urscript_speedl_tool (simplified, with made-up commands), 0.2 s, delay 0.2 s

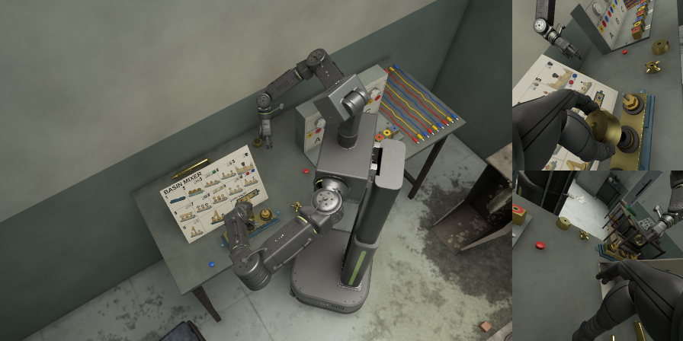R -60 1552 1120, 0 100 0, 1 0 -100, 81, tips 12 -7 104, 20 86 105, 5 86 105, -9 34 55, -18 33 50. L -157 1530 714, -1 100 -1, -17 -1 -98, 45, tips 13 -12 104, 20 -69 106, 5 -70 105, -8 -34 48, -18 -34 43. Base. Camera 1692, -7 85 52, 100 8 0

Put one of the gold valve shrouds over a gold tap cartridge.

right: speedl(in_tool([-0.001, 0.001, 0.000, 0.00, 0.00, 0.00]), a=5)
right: rq_move(1)
right: set_thumb([0.000, 0.000, 0.000])
right: set_index([0.000, 0.000, 0.000])
right: set_middle([0.000, 0.000, 0.000])
right: set_ring([0.000, 0.000, 0.000])
right: set_little([0.000, 0.000, 0.000])
left: speedl(in_tool([-0.083, 0.057, 0.132, 0.00, 0.00, 0.12]), a=5)
left: rq_move(158)
left: set_thumb([0.000, 0.000, 0.000])
left: set_index([0.000, 0.000, 0.000])
left: set_middle([0.000, 0.000, 0.000])
left: set_ring([0.000, 0.000, 0.000])
left: set_little([0.000, 0.000, 0.000])
set_base([0.000, 0.000, 0.00])
